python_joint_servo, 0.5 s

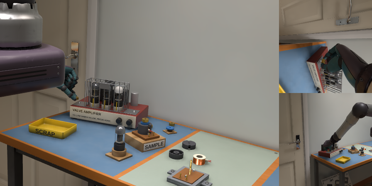R joints -88 87 -53 95 -6 -7 36, 516 313 81, 44 -47 -77, 73 68 0, 7, tips 15 31 124, 16 61 126, 7 45 63, -10 42 56, -22 42 51. Torso joints 878. Camera -397 -735 473, 75 61 -26, 64 -76 7
arm.servo_j([-1.534, 1.514, -0.919, 1.656, -0.097, -0.116, 0.629])
arm.gripper.move(0.007)
arm.move_thumb(0.015, 0.031, 0.124)
arm.move_index(0.016, 0.061, 0.126)
arm.move_middle(0.007, 0.045, 0.063)
arm.move_ring(-0.010, 0.042, 0.056)
arm.move_little(-0.022, 0.042, 0.051)
torso.move(0.878)

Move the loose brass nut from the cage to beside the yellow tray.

arm.servo_j([-1.576, 1.540, -0.901, 1.436, 0.049, 0.456, 0.787])
arm.gripper.move(0.000)
arm.move_thumb(0.017, 0.044, 0.120)
arm.move_index(0.018, 0.046, 0.121)
